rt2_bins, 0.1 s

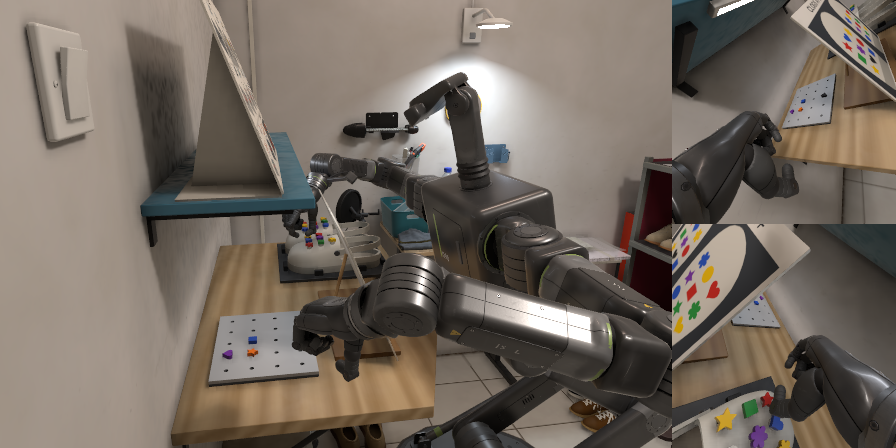R 426 -266 116, 12 15 -98, 74 65 19, 17, tips 18 24 107, 17 68 108, 7 44 74, -10 40 66, -21 39 60. L 468 329 130, 15 -23 -96, -50 82 -27, 23, tips 16 -20 106, 16 -73 107, 6 -44 74, -10 -40 66, -21 -39 59. Base. Camera 569 913 514, -19 -94 -29, -98 20 -1

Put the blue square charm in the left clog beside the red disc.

0 136 140 124 133 126 142 213 128 128 128 128 128 128 128 128 128 128 128 128 128 128 128 128 128 128 128 128 128 193 128 128 128 128 128 128 128 128 128 128 128 128 128 128 128 128 128 128
